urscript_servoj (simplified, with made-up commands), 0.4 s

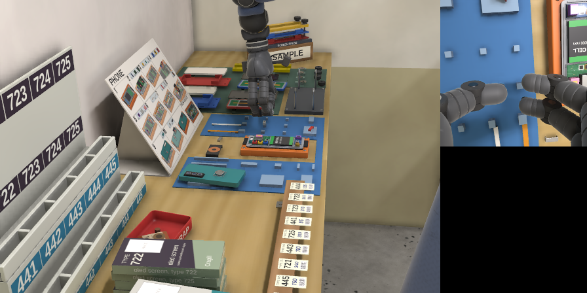R joints 114 34 -132 75 -77 34 8, 864 -397 53, -19 2 -98, -43 90 10, 14, tips 0 -19 159, 15 18 160, -15 18 160. Torso joints 550. Camera -144 774 657, 65 -64 -41, -71 -70 -4
servoj([1.9947, 0.5849, -2.3082, 1.3023, -1.3435, 0.5892, 0.1431])
rq_move(231)
set_thumb([0.000, -0.019, 0.159])
set_index([0.015, 0.018, 0.160])
set_middle([-0.015, 0.018, 0.160])
set_torso([0.550])

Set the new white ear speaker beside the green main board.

servoj([1.9327, 0.5060, -2.3505, 1.1376, -1.3576, 0.6236, 0.0752])
rq_move(232)
